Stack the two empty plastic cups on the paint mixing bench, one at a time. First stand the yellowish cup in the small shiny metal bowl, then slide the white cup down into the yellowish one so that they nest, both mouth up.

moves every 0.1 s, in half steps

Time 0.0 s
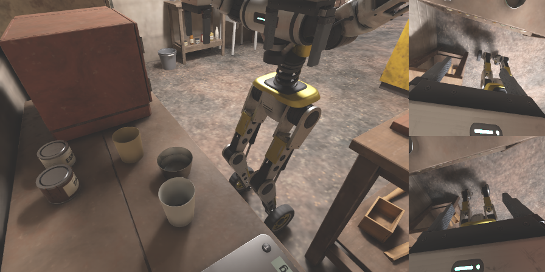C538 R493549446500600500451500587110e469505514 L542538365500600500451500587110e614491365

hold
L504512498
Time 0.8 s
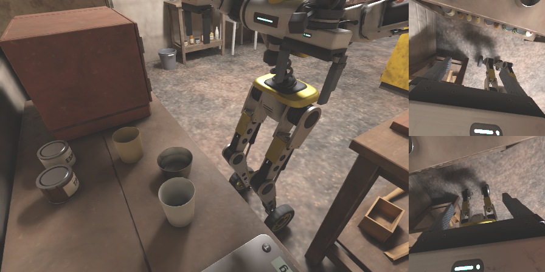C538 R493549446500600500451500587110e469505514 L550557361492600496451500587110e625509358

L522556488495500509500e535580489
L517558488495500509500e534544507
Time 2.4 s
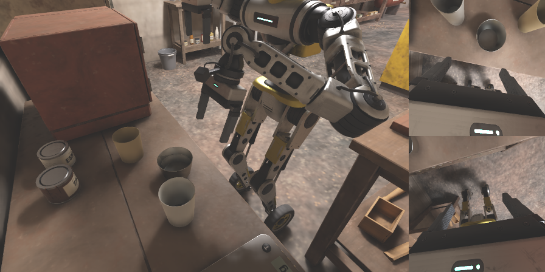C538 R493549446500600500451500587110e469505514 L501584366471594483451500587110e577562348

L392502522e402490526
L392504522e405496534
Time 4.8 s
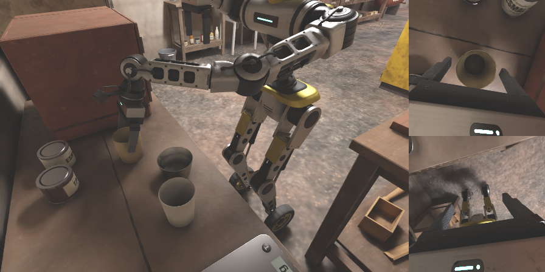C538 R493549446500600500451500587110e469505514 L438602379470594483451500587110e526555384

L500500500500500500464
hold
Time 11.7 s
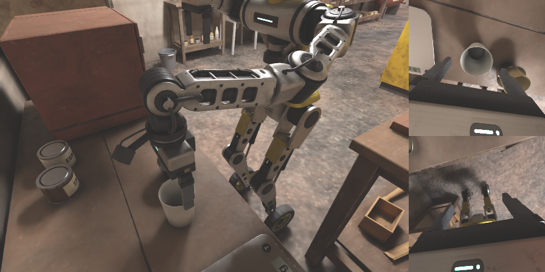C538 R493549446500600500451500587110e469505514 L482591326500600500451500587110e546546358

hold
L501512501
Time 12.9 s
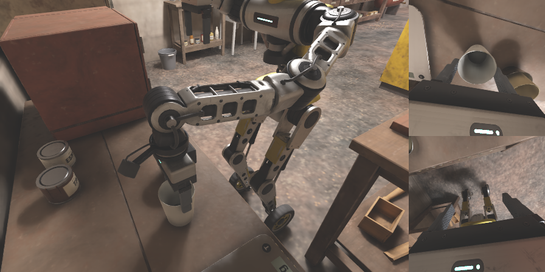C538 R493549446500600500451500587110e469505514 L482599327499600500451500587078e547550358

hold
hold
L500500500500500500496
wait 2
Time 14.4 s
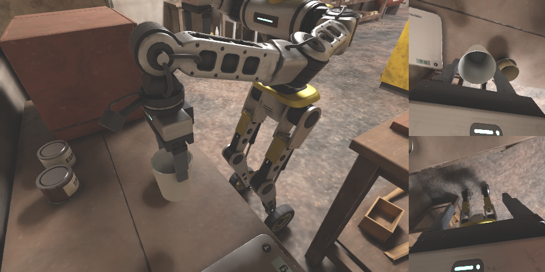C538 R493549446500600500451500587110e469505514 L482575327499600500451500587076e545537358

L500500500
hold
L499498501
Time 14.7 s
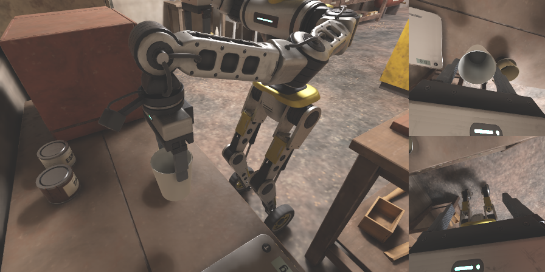C538 R493549446500600500451500587110e469505514 L482575327500600500451500587076e545537358

L498492511
L497484527
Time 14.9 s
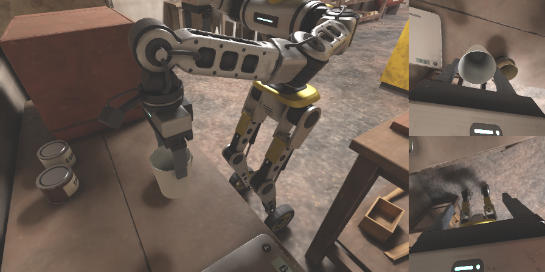C538 R493549446500600500451500587110e469505514 L482574328499600499451500587076e545537358

L495484550
L490488570
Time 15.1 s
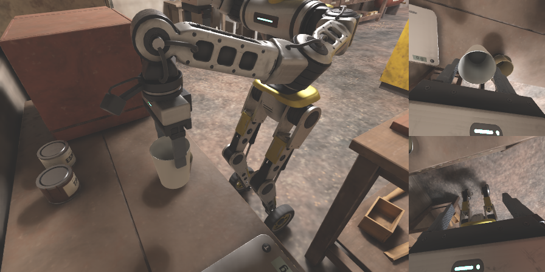C538 R493549446500600500451500587110e469505514 L481573332499600499451500587076e546538358

L486494585e500512497
L483496594e501500499
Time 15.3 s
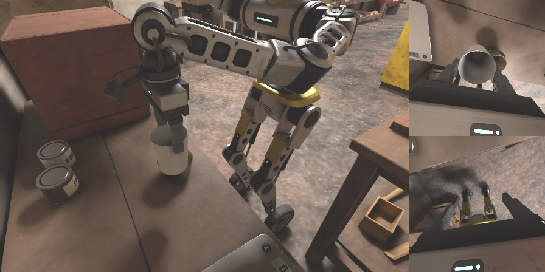C538 R493549446500600500451500587110e469505514 L479572344500600499451501587076e546540357

L485502592e501492499
L486504585e497488500
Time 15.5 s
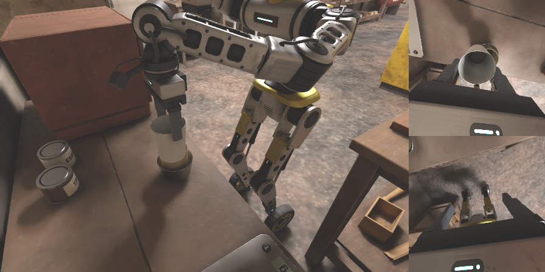C538 R493549446500600500451500587110e469505514 L478572353500600499451501587076e547539357

Re500500500 L489508567e496488504
L490510548e493496504
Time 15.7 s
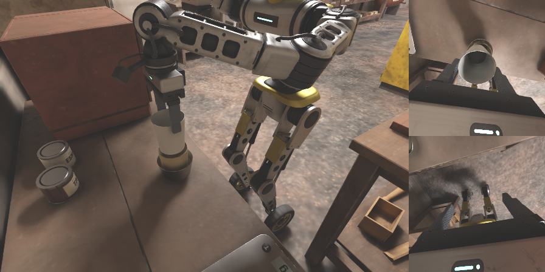C538 R493549446500600500451500587110e469505514 L477573360500600499451501587076e546538357

L497510527e497502503
L499506510
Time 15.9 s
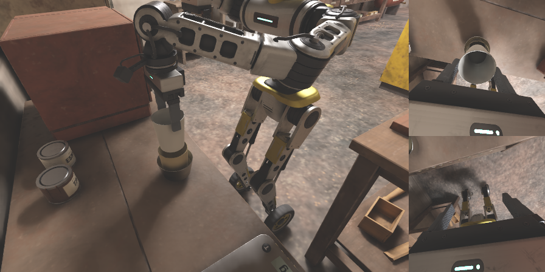C538 R493549446500600500451500587110e469505514 L476574362500600499451500587076e546538358

hold
hold
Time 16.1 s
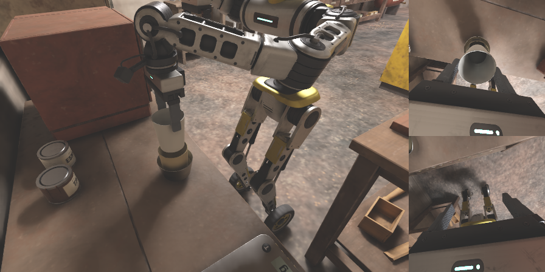C538 R493549446500600500451500587110e469505514 L476574362499600500451500587076e546538358

L500516500
L499534501
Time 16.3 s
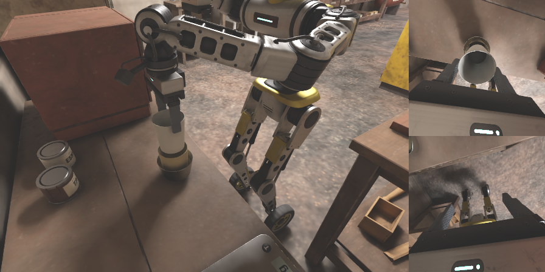C538 R493549446500600500451500587110e469505514 L476576362499600500451500587076e546539358

L500550500
L500554500
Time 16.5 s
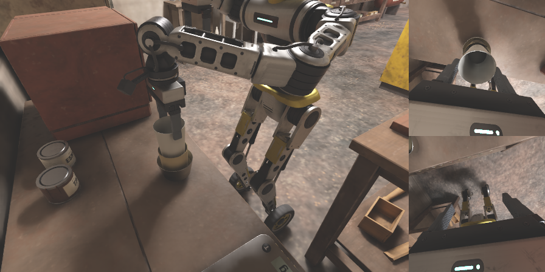C538 R493549446500600500451500587110e469505514 L476582362500600500451500587076e546542357

L500552500
L500544500
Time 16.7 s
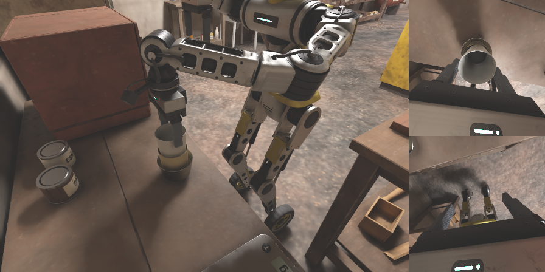C538 R493549446500600500451500587110e469505514 L476587362500600500451500587076e547545357

L500534500
L500526500
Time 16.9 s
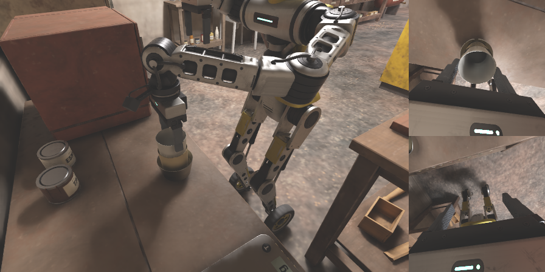C538 R493549446500600500451500587110e469505514 L476590362499600499451500587077e547546357

L500518500
L500516500
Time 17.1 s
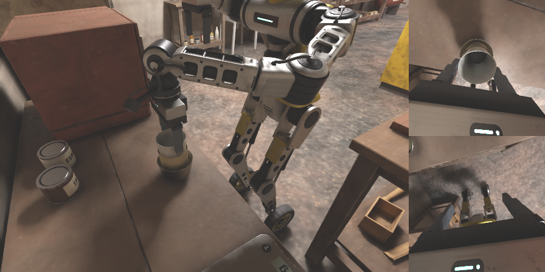C538 R493549446500600500451500587110e469505514 L476591362499600499450500587077e547547357

L500514500
hold
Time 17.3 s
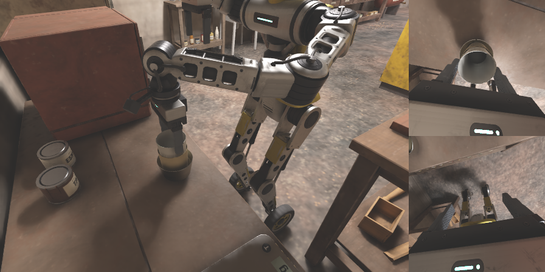C538 R493549446500600500451500587110e469505514 L476591362499600499450500587077e547547357

hold
L501510501501500499533
hold
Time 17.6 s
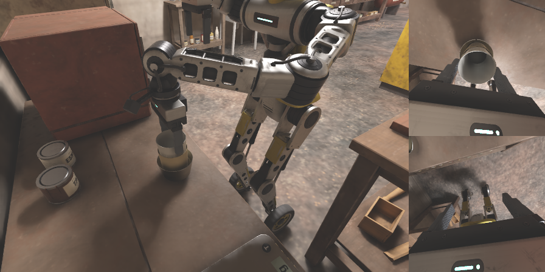C538 R493549446500600500451500587110e469505514 L476591363499600499450500587085e547547357

hold
hold
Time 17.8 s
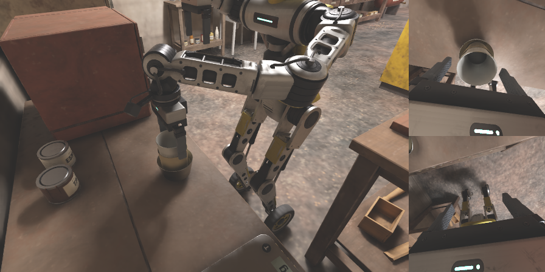C538 R492549446500600500451500587110e469505514 L476593363500600500450500587110e547548357

L500494500
L499480499
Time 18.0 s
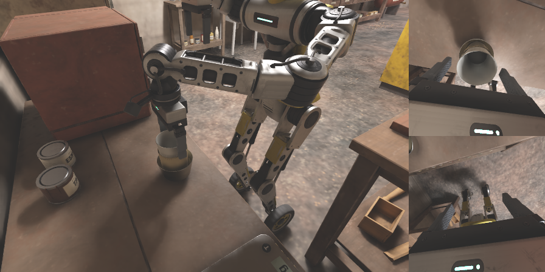C538 R493549446500600500451500587110e469505514 L476592363500600500450500587110e547548357

L500460500
L506436503
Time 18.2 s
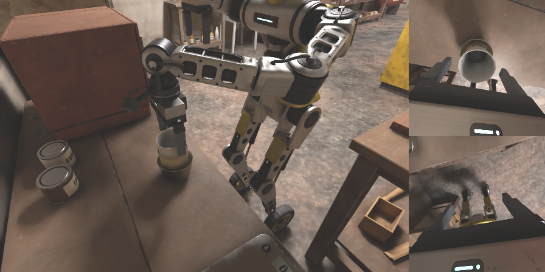C538 R493549446500600500451500587110e469505514 L476588362500600500450500587110e547546357

L516416507e504456493
Re500500500 L533412514e522440482
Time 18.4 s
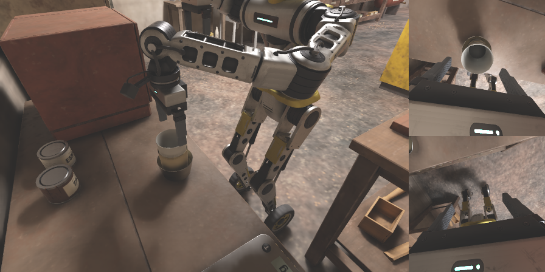C538 R493549446500600500451500587110e469505514 L477580363499600500450500587110e547542357

L547420522e535434478
L550440522e539446479
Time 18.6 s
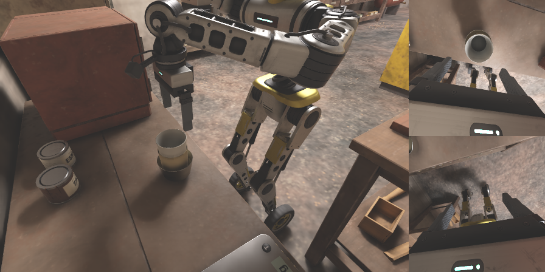C538 R493549446500600500451500587110e469505514 L482571365499600500451500587110e551535354

L542460520e533458485
L526478513
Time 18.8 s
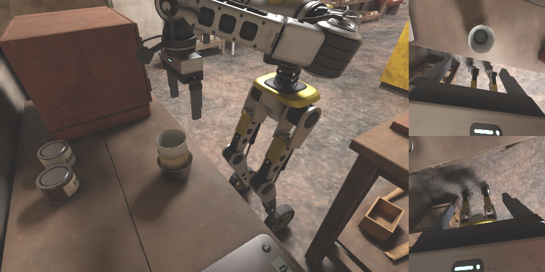C538 R493549446500600500451500587110e469505514 L487566368499600500451500587110e555530352

L511490505
L503498503
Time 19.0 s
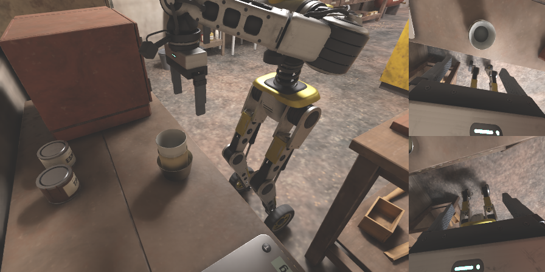C538 R493549446500600500451500587110e469505514 L488565368499600500450500587110e556529352

hold
hold
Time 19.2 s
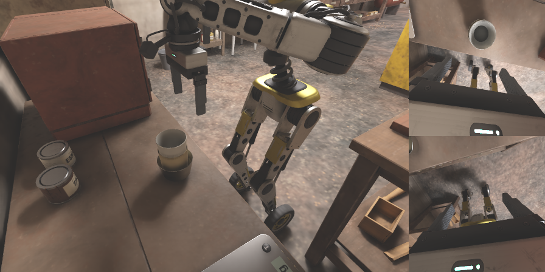C538 R493549446500600500451500587110e469505514 L488565368499600500450500587110e556529352

hold
hold
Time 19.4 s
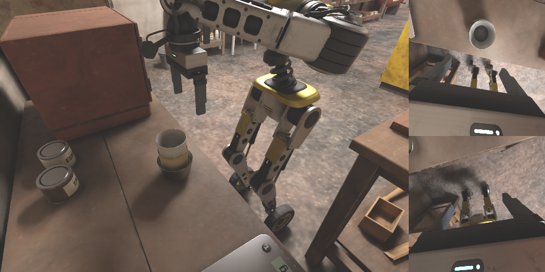C538 R493549446500600500451500587110e469505514 L488565368500600500450500587110e556529352

hold
hold
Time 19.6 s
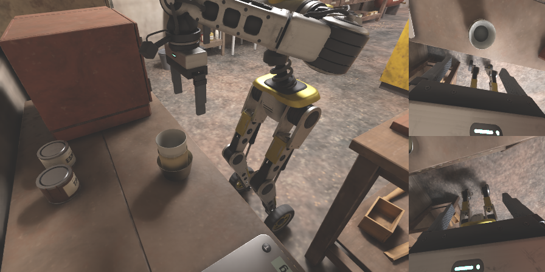C538 R493549446500600500451500587110e469505514 L488565368500600500450500587110e556529352

hold
hold
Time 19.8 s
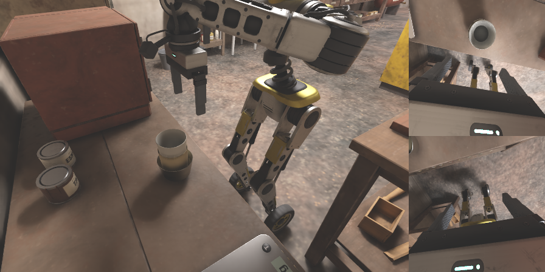C538 R493549446500600500451500587110e469505514 L488565368500600500450500587110e556529352

done
